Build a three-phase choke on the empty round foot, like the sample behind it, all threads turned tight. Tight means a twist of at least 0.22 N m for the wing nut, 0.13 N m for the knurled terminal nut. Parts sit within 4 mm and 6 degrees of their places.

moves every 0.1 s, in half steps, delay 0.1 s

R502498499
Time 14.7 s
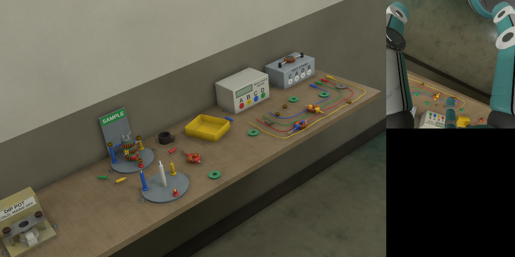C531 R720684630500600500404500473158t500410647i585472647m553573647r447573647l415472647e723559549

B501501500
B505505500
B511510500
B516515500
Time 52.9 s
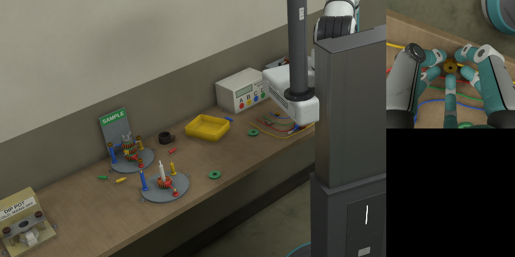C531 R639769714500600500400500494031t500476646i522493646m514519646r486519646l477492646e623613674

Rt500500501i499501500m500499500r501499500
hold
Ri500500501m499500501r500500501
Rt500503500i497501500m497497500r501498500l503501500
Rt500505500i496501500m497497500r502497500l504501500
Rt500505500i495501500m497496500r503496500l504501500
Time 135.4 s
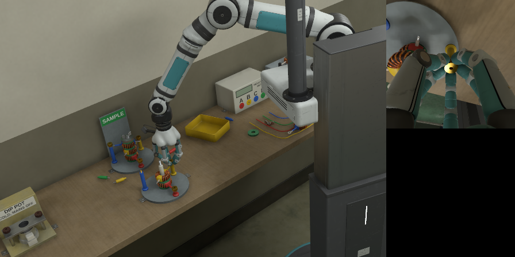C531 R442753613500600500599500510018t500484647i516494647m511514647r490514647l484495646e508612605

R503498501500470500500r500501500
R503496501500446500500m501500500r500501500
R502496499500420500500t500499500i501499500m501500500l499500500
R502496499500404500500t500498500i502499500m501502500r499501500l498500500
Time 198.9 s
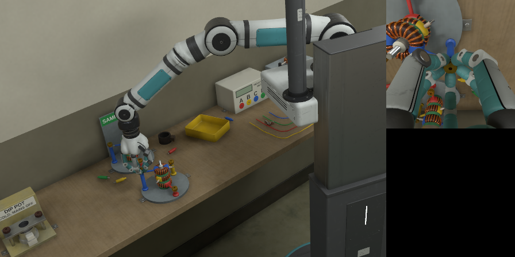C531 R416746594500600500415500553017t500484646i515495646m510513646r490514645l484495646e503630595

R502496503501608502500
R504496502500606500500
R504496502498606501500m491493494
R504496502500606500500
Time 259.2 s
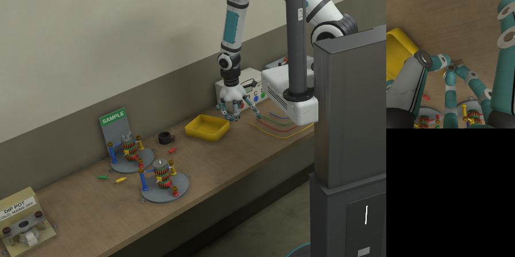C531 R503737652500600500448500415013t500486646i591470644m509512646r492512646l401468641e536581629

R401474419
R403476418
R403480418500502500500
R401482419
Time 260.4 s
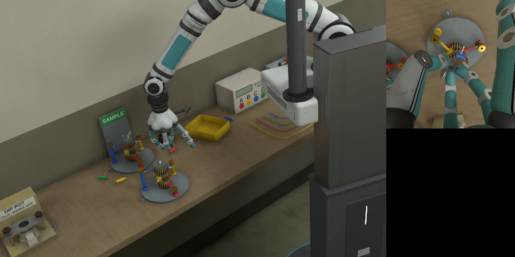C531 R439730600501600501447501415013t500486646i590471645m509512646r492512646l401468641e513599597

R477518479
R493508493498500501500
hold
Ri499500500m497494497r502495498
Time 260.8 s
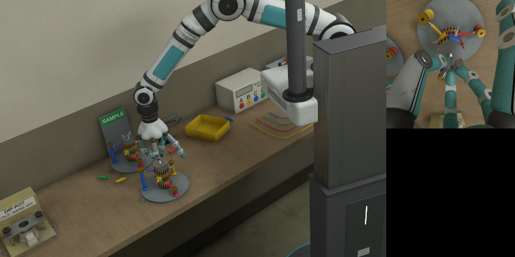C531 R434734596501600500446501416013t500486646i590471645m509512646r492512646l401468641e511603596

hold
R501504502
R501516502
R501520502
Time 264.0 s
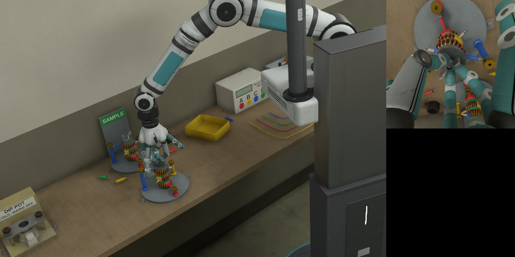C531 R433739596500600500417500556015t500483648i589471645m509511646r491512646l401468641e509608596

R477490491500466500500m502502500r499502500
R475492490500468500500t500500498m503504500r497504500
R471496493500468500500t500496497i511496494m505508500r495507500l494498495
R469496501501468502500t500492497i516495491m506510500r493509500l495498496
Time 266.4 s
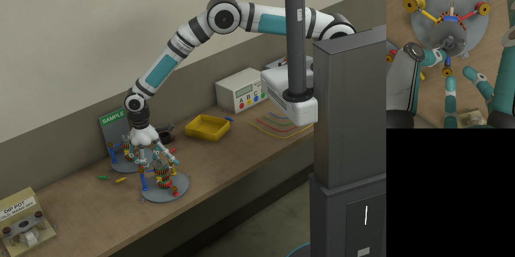C531 R428738595500600500435500424037t500477645i609464632m517523646r483523646l387463629e509610595

R547500477500468500500t500494502
R535498463500468500500
R515498454500468500500t500497501
R496498457500470500500
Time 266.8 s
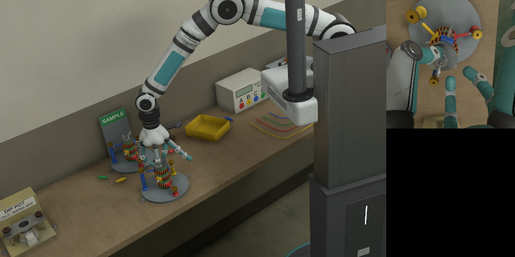C531 R436738590500600500455500411042t500469648i610464632m517523646r483523646l387463629e511605592

R481500467500470500500t500502499
R470498484500468500500t500504499
R467498505500468500500t500506498
R473498525500468500500
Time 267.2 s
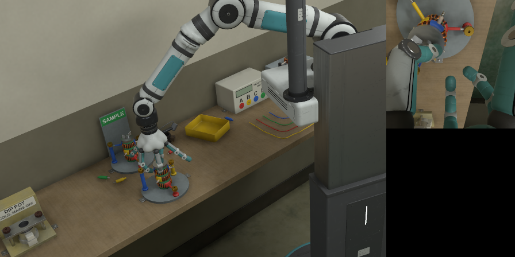C531 R433738584500600500474500403043t500468647i610464632m517523646r483523646l387463629e509608590

R487498539500468500500t500503499
R510498544498468501500
R528498539499468503500t500497501
R544498526500468500500t500496502
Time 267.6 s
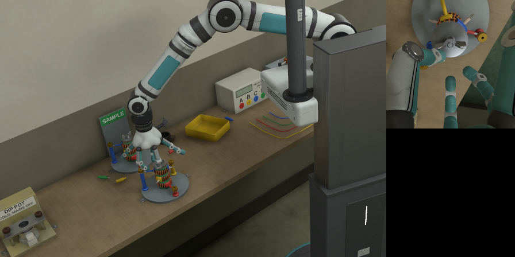C531 R430738591500600500501500400038t500476645i610464632m517523646r483523646l387463629e509608594

R553500508500468500500t500495502
R550500489500468500500t500495502
R539498472500470500500
R522498461502470499500
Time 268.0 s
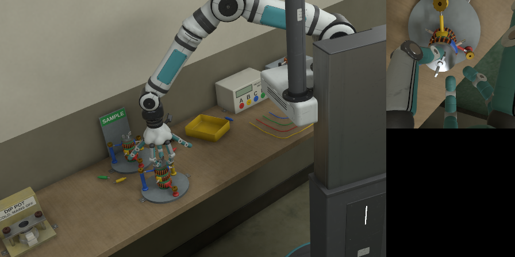C531 R440738592500600500525500403043t500469648i610464632m517523646r483523646l387463629e512602593

R504500462502468499500t500502499
R486500468500468500500t500505498
R470498484498468501500t500506498
R463498502498468501500t500504499
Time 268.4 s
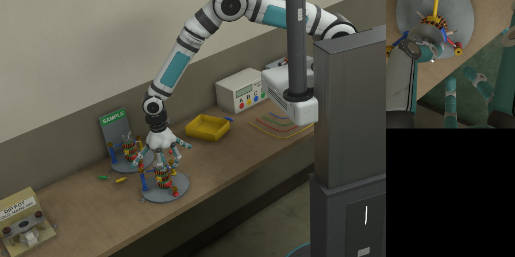C531 R440739585500600500547500412042t500469647i610464632m517523646r483523646l387463629e511604590

R467498522500468500500t500502499
R482500538500468500500t500499500
R500498548500468500500t500497501
R518498546500468500500t500496502
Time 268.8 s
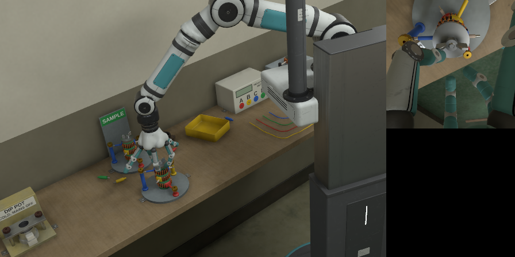C531 R434739590500600500567500426038t500476645i610464632m517523646r483523646l387463629e510606594

R529498536500468500500t500496502
R531498522500468500500t500496502
R529498512500468500500
R512500504500470500500
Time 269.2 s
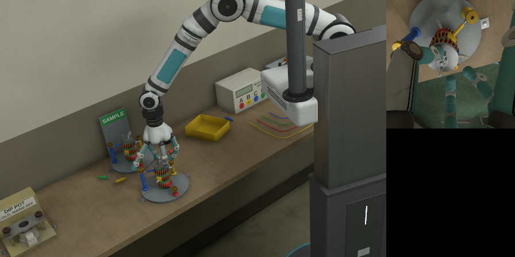C531 R439739597500600500583500445042t500470647i610464632m517523646r483523646l387463629e512602596

R486504497500470500500
R470506494500474500500t500502499
R471504493
R482502495
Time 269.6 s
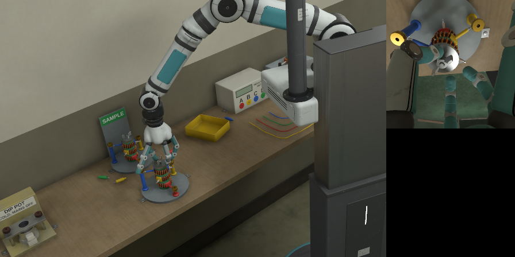C531 R436740596500600500593500462041t500470647i610464632m517523646r483523646l387463629e510607596

hold
hold
hold
hold
Rt500504500i503499497m498498500r501498500
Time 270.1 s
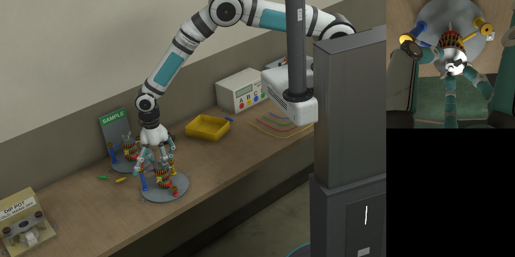C531 R434740596500600500593500462041t500471647i610464632m517523646r483523646l387463629e509608596

Rt500505500m497496500r502497500
Rt500505500
Rt500505500m497496500r503497500
Rt500505500m497496500r503497500
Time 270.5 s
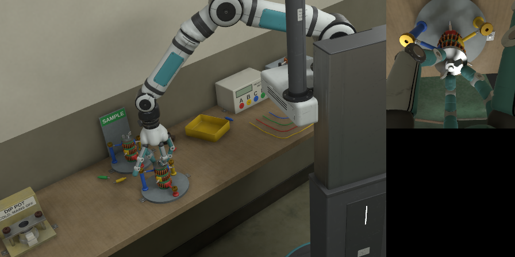C531 R434740596500600500593500462032t500477647i609464632m514519647r485520646l387463629e509607596

Rt500505500m497496500r503497500
Rt500505500m497496500r502496500
Rt500505500m497496500r502496500
Rt500505500m497496500r502496500
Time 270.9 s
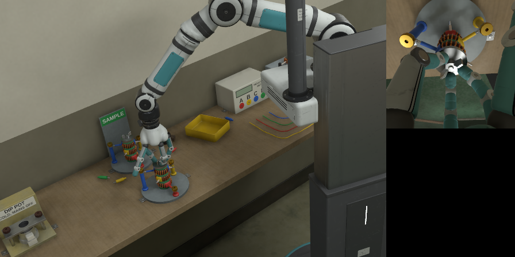C531 R434740596500600500593500462022t500482647i609464632m511515647r488516646l387463629e509607596

Rt500506500m497495500r503496500
Rt500506500m497495500r503496500
Rt500500499m500499499r503496500
Rt500504498m498497498r501499499
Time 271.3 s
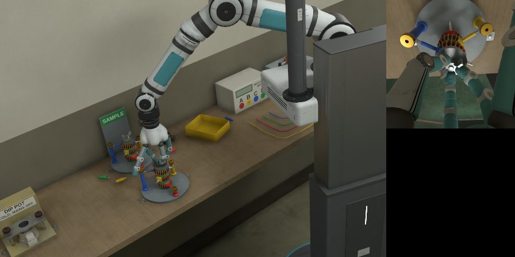C531 R434740596500600500593500462014t500486648i610464632m509512648r490513647l387463629e509607596

Rt500508495i502500498m496494496r503496497l503501503
Rt500513494i498501501m494491495r505494495l506502505
Rt500510495i495502504m495492496r504495497l506502505
R502498499500516500500i495501504r504495497l506502505
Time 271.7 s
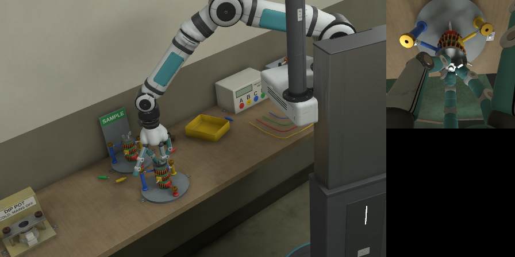C531 R434740596500600500593500462013t500487647i606466635m508512647r491512646l391464632e509607596

R502498499500552500500i497501502l506502505
R502498499500578500500t500510494i498500501m495492495r504494496l506502505
R502498499500588500500t500511494m493492495r504493496l506502504
R503498501501590502500t500512493i501500499m491492494r503491495l506502504
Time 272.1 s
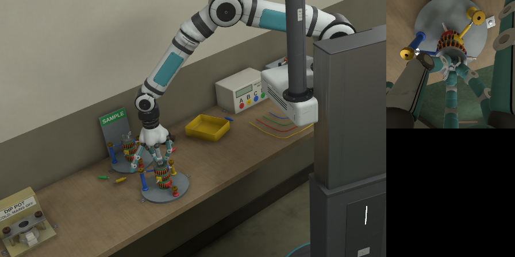C531 R434740596500600500563500422012t500488647i597468642m510510647r493513646l399467639e509608596

R503498501501590502500m490493494l506502504
R502498499498590501500l507502504
R502498499498592501500
R502498499500592500500
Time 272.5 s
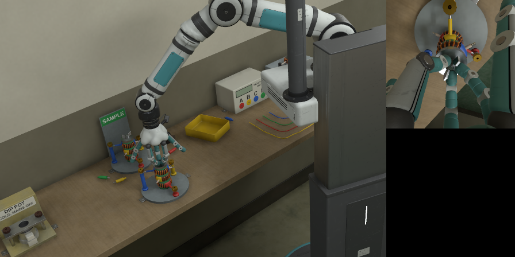C531 R434740596500600500509500400012t500488647i595469643m510510647r493513646l405469643e509608596

R502498499500590500500r502491495l503501501
R502498499500590500500
R502496499500590500500t501512493m488495494r500489495l503501501
R502496499500590500500
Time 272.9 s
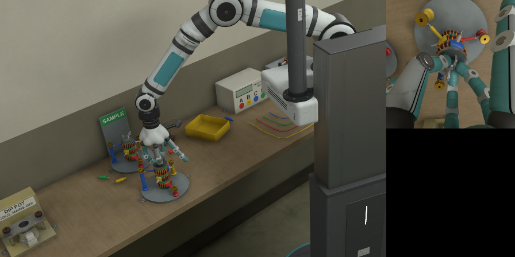C531 R434740596500600500438500421012t500487647i595469643m511509647r495515646l410470644e509608596

R502498499501592502500t501512493m487496494r497487495
R498496501501592502500t501512493m488497495r495485495
R498496501498592501500t501512493m488498495
R498496501498592501500t502512493r493484495
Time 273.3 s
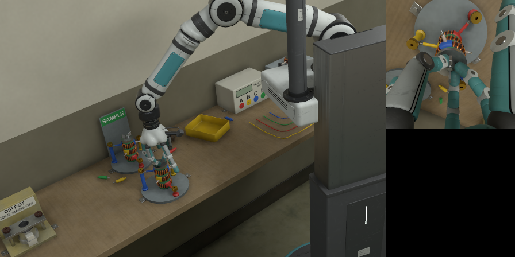C531 R434740596501600500403501477012t500487647i595469643m510508646r497515645l410471645e509608596

R501496502501592502500t502513493
R501498502501582502500t502513493r491485497
R503498501500488500500t502514493m488498496
Rt503514492
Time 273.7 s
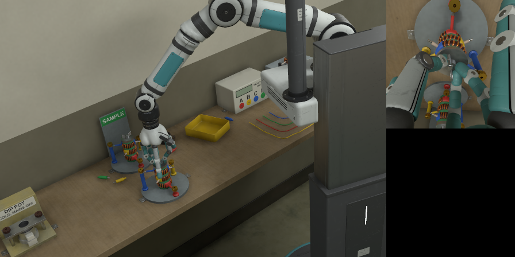C531 R434740596501600501401501512012t500486647i595469643m510510647r498515645l410471645e509608596

R503498501t503513493i504498497m493493495r491486497
Rt503514492m493492494
Rt503514492
Rt502511494m494495496r496491497
R504498502498490501500t501504498i502500499m498498499r498497499
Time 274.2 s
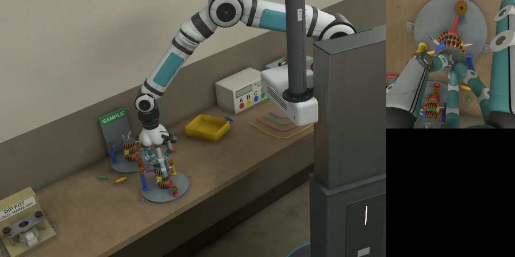C531 R434740595501600501400501504011t500486648i595469643m509509647r496514645l410471645e509608596

R504498502498476501500t500499500i501500500m500501500r499500500
R502498503499458503500
R502498503499444503500t500499500m501501500r499501500
R504500502500442500500
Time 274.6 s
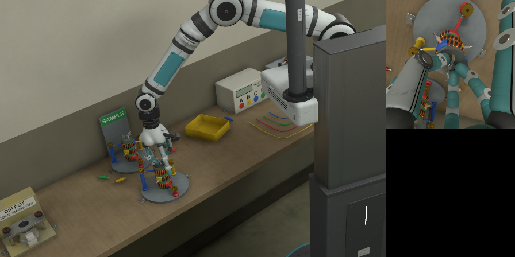C531 R434740596499600500403499475015t500484648i595469643m510511647r495515646l410471645e510607596

R503498501500448500500t500497499i503499498m501502499r498502500l496499498
R502484499500462500500t500493499i507498495m503505499r495504501l490497495
R504466499500478500500t500490499i510497493m505508500r492506501l487496492
R507442500t500490499i512496491m506510500r490508500l487496492
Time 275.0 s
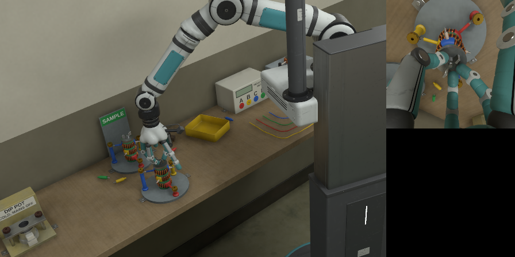C531 R434737596500600500414500448025t500478647i601467639m512515646r491518646l402468640e511605596

R510422501500498500500t500491499m506510500r490509500l488496491
R523410499t500491500i505498495m506510500r491510500l491497493
R538410499t500490500i504499496m506510500r492510500l493498494
R559422499r495506500
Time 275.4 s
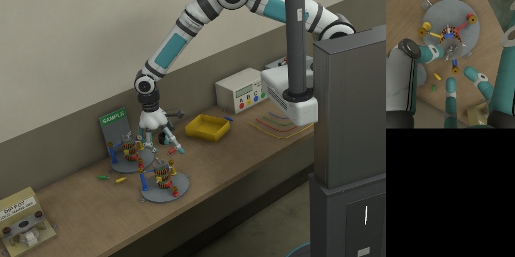C531 R438721596499600499415499448049t500468646i608465634m519525646r481527646l391465632e516595596

R578438499i505498495
R585458499r500500501
R584474497
R568488498
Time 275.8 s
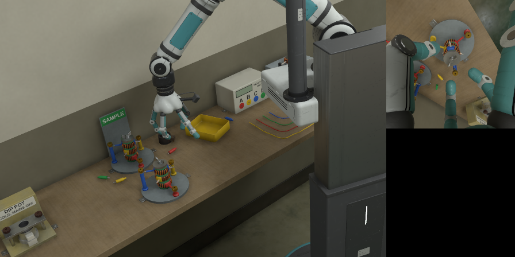C531 R456709596499600500415499448060t500462646i608465633m522531646r478531647l388464630e531576596

R547496498i502499498r500499500
R524500501
Rl499500499
hold
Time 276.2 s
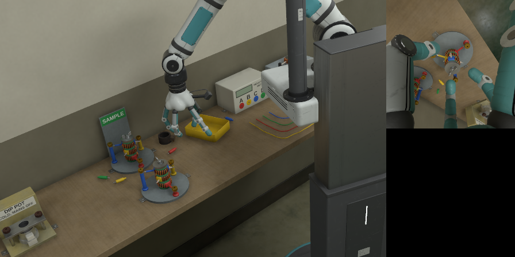C531 R462709595500600500415499448060t500462646i608464634m522531646r478531647l388464630e535574596

Ri504499496
hold
hold
Ri506498494
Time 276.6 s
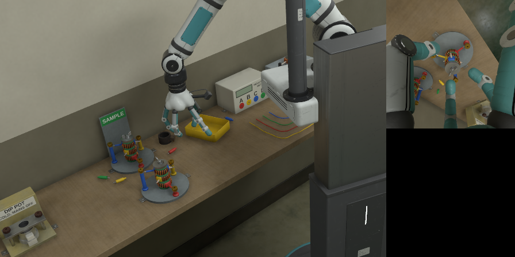C531 R462709596500600500415500448060t500462646i608465634m522531646r478531647l387464629e534574596

hold
hold
Ri504499496
hold
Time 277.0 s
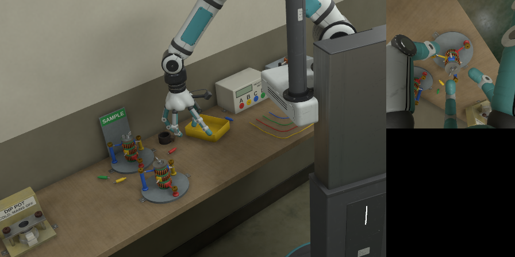C531 R462709596500600500415500448060t500462646i610464632m522531646r478531647l387464629e534574596

Ri504499496
done
